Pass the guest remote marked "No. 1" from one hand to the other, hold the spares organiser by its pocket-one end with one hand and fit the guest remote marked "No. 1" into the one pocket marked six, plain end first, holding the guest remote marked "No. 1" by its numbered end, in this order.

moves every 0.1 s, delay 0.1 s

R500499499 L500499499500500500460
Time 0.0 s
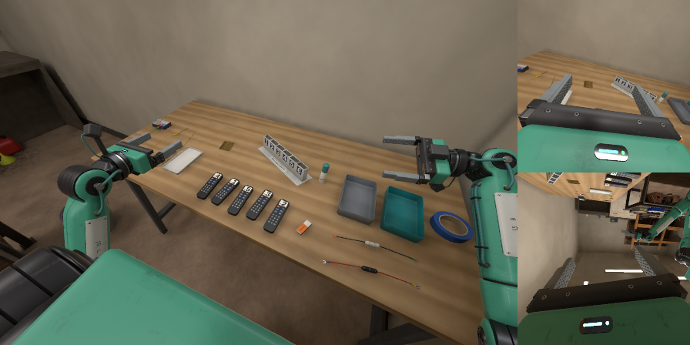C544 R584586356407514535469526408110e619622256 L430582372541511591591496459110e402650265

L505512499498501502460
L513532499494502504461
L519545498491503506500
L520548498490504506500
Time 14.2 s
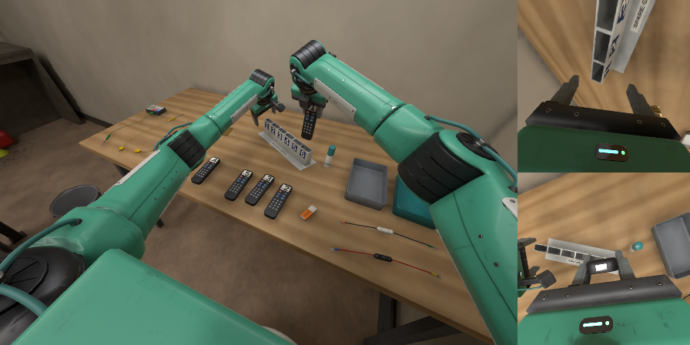C544 R546584410530586540580500440041e574553307 L507611455510588547421536450087e448582355

hold
hold
L501499497
hold
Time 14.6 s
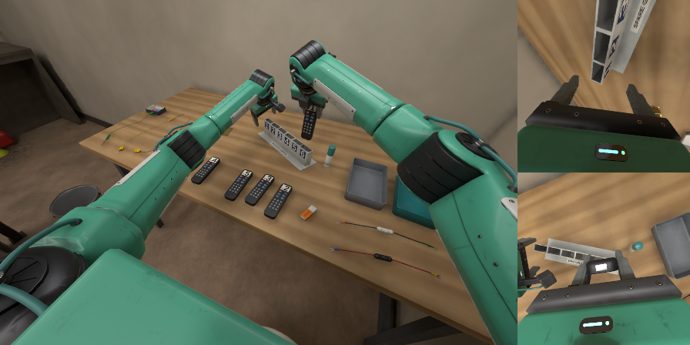C544 R546584410530586540580500440041e573553307 L507611455510588547421536450087e448583355

R501498498
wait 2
R501499498 L504513501
R501500497 L507527503501500499500
R502501498 L506530504e516512496
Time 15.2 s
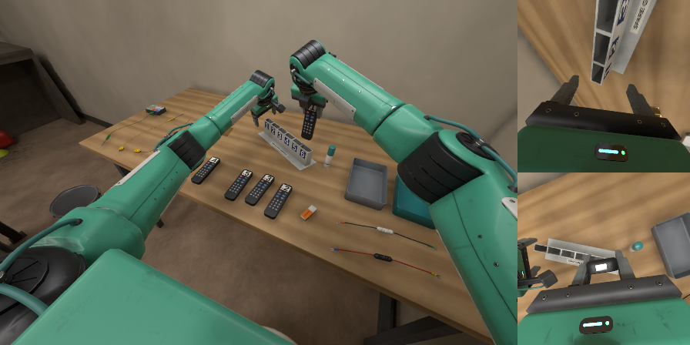C544 R546584410530586540580500440041e574553307 L507613455510588547421536450087e448583355

R502501498 L503523503
R502501498 L502516501
L500512501500500500460
R501500498 L501507500500500500460
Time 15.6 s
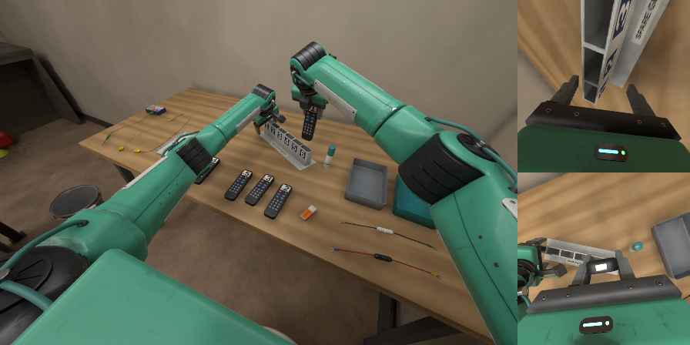C544 R547585410530586540580500440041e574554307 L509625457511587547422537450087e452587354

R501500498 L499502498500499501460
R502501497 L493500492497495504500
R502501498500499499500 L486500488493490507490
R502501498 L484501486492488508500
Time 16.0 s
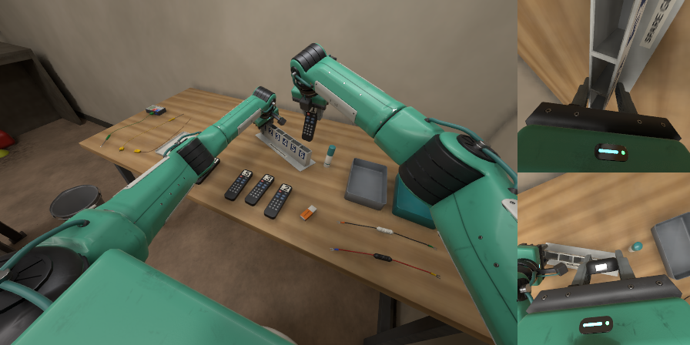C544 R547586410530586540580500440041e575555307 L507626457505589545423532445040e454586354

L482504485492488509494
R501501499 L482503484491487509500
L483503484491487508492
R501501498 L484502484491487508500e517484500
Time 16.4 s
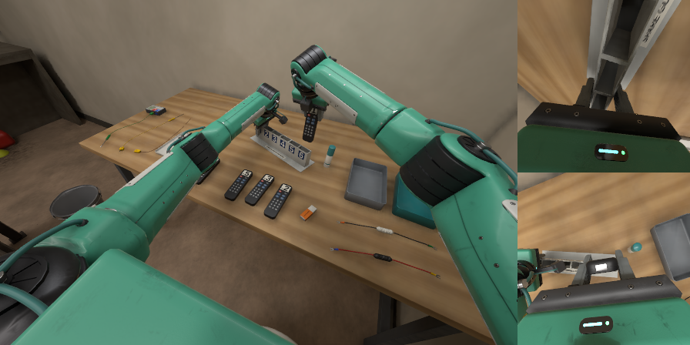C544 R547587410531586540580499441041e575555307 L501627452488593534430516431035e457583354

L484502485492488508500e517483501
R501500498 L490500489495492505500
hold
L498499497
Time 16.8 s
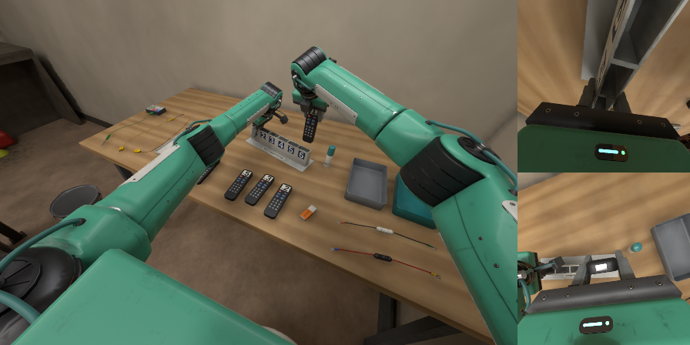C544 R548587410531586540580499441041e575555307 L495627447473594521440501420030e461578355

hold
L500498498500500500500
L500498497500500500490
L500498497500500500490
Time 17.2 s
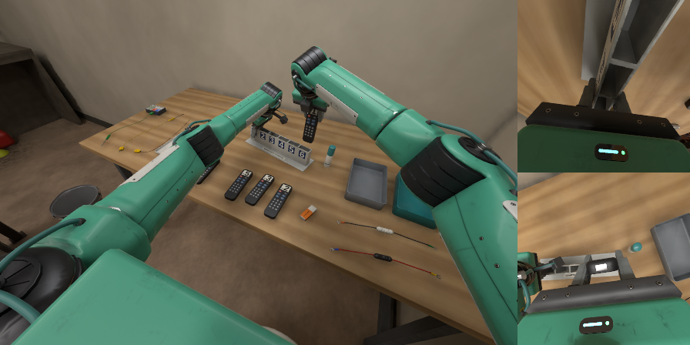C544 R548587410531586540580499441041e576555307 L495627447474594522440501420029e461578355

L500498498500500500490
L501498498500500500490
L501498498500500500490
hold
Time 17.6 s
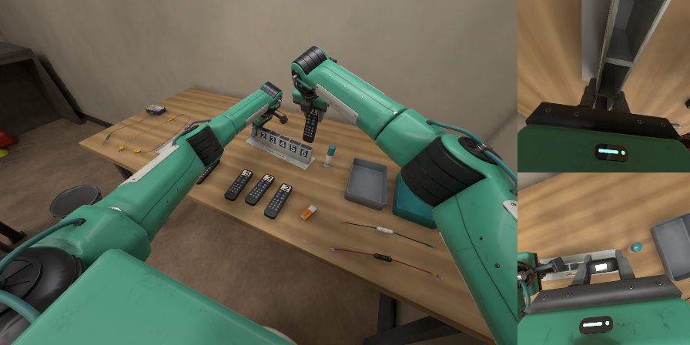C544 R548587410531586540580499441041e576555307 L495627447474594522440501420027e461578355

hold
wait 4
L499498496
L499497496
hold
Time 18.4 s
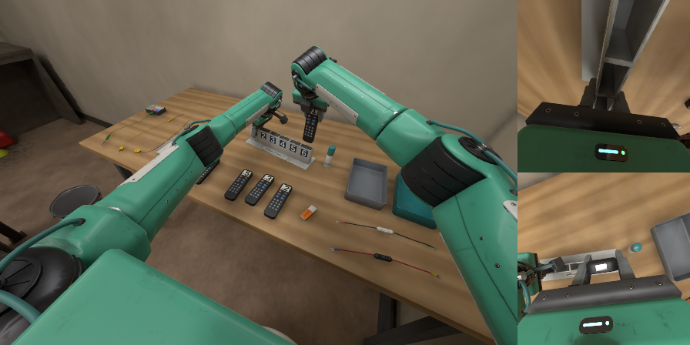C544 R548587410531586540580499441041e576555306 L495627446474594521440501420027e460578355

hold
R500507495501501500500
R499514493501502500500
R500514494
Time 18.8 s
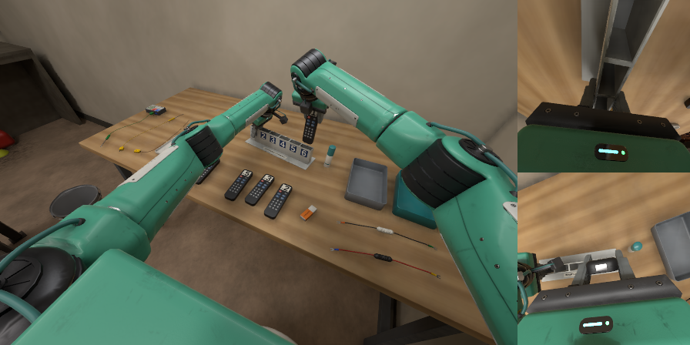C544 R547590409531586541580500440041e577556306 L495627446473594521440501420027e460578355

R500510497
R500510498
R500511498
R501514498
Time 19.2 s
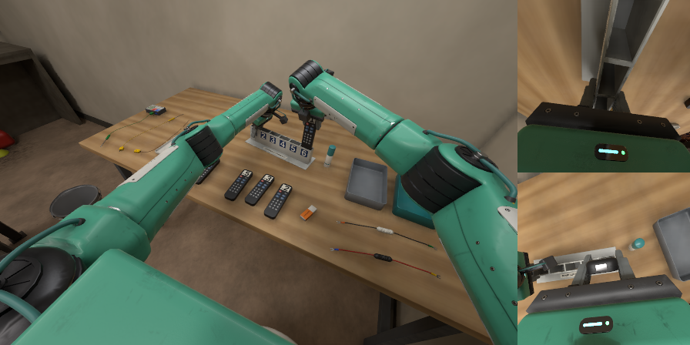C544 R547595408531586541579500439041e578559306 L495627446473594521440501420027e460578355

R501516498
R501518498
R501519498
R501518498
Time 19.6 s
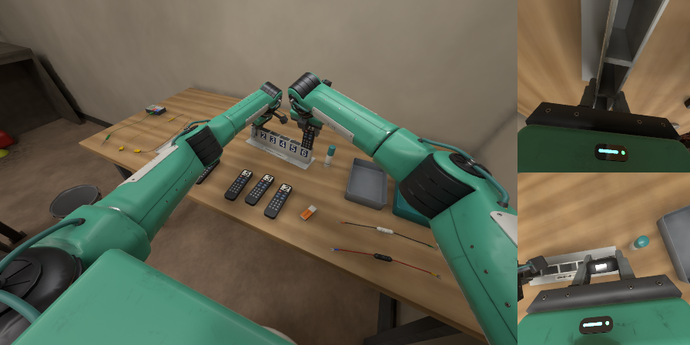C544 R547603408531586541579500439041e578563306 L495627446474594521440501420027e460578355

R500516498
R500512499
R500509499
R501506498
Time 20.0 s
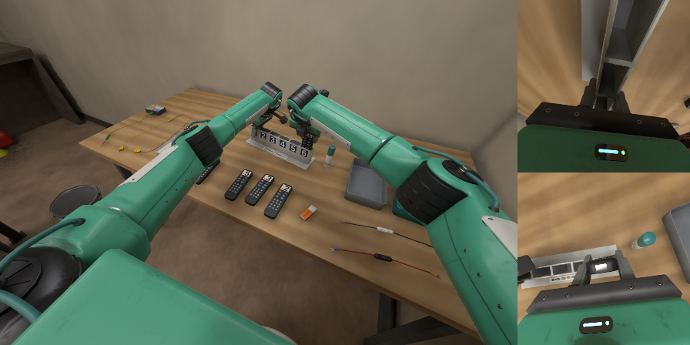C544 R547610409531586541579500439041e578567306 L495627446473594521440501420027e460578355

R501503498
hold
R501501498
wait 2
R501501498500500500529
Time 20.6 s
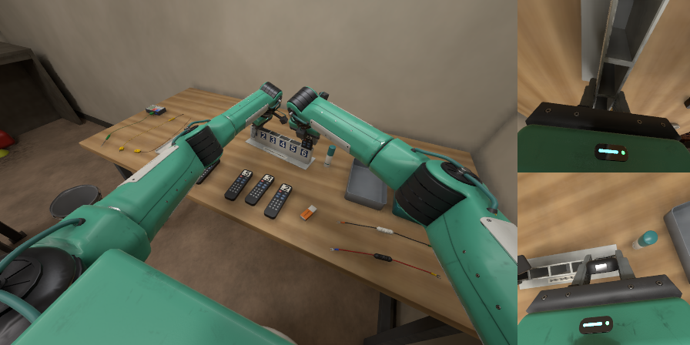C544 R547611409531586541580500439041e579568306 L495627446473594521440501420027e460578355

hold
hold
hold
L500498497500499500533
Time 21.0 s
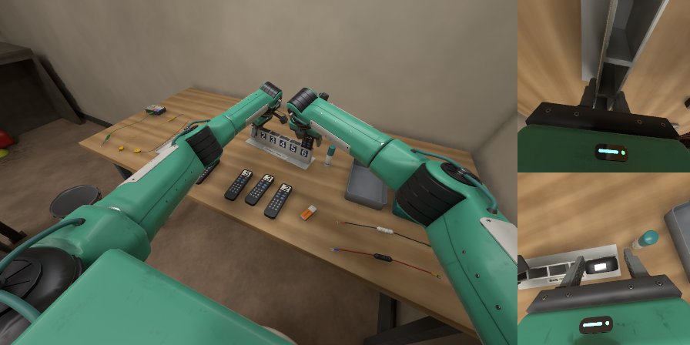C544 R547612408531586541579500439070e579568305 L495627446474594521440501420027e460578355

hold
hold
hold
R499495498 L500495498
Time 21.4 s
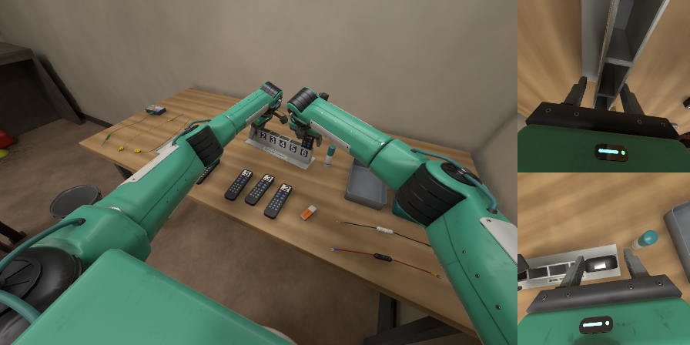C544 R547611408531586541579500439070e579568306 L495627446473594521440501420060e460578355

R497480495 L503477496
R495463490e501486501 L506457493
R496455483e508484499 L506446489
R501459478e514486497 L503448485e491477504
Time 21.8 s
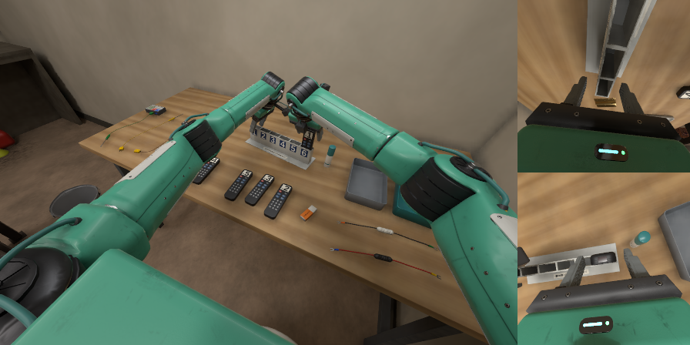C544 R546601406531586541580500439070e580565306 L497615445474594521440501420060e459575355

R511470470 L493461475
R519481463 L483473463500500500500e450498503
R523489459 L477484456500500500500e440498500
R522490461 L477488456e447489499
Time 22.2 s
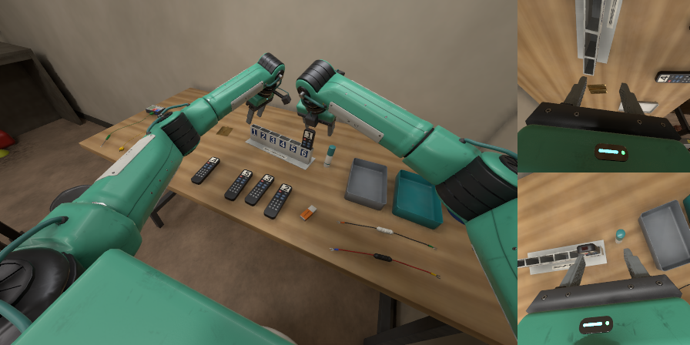C544 R551590393531586541580500439070e592561302 L493600433474594522440502420060e445570357

R515494475 L485494470e468491498
R506498490
hold
hold
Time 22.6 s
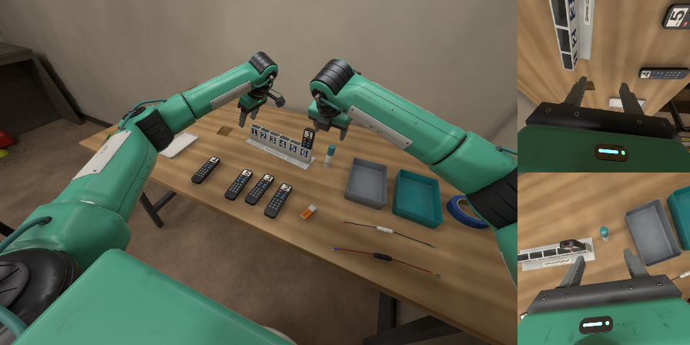C544 R556588385531586541580500439070e603561298 L488598424473594522440502420060e429567357

L500498498
hold
R501498497
hold
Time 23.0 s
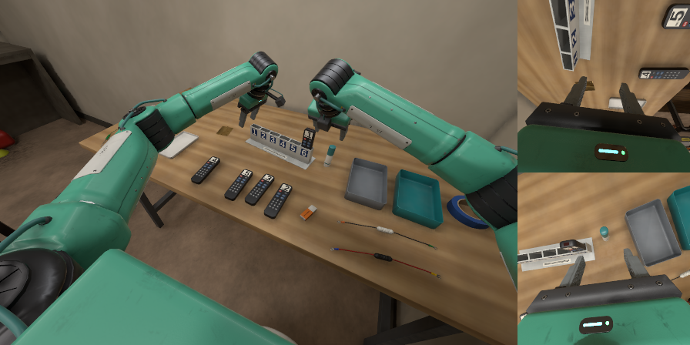C544 R556588385531586541579500439070e603561298 L488598424474594522440501420060e430567357

R501499498 L501499499
hold
hold
hold
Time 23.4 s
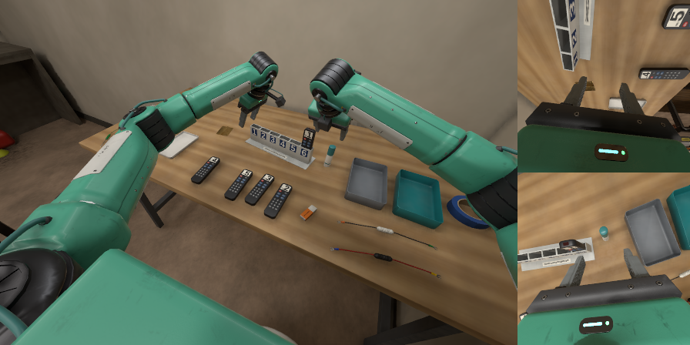C544 R556588385531586541579500439070e603561298 L488598424473594521440501420060e430567357

hold
hold
hold
hold
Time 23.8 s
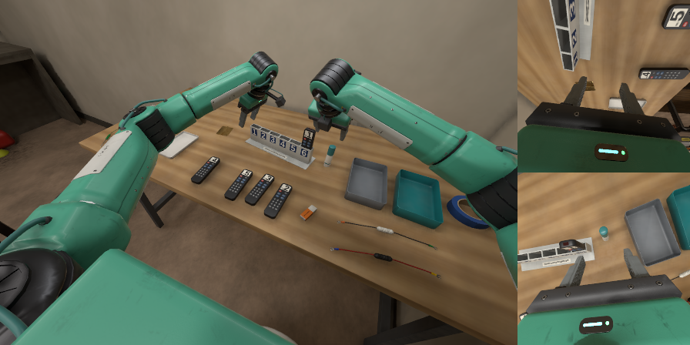C544 R556588385531586541579500439070e603561298 L488598424473594521440501420060e430567357

hold
hold
hold
hold
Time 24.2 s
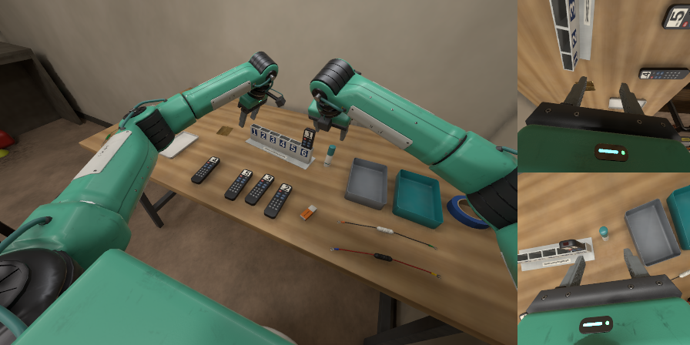C544 R556588385531586541579500439070e603561298 L488598424473594521440501420060e430567357

done
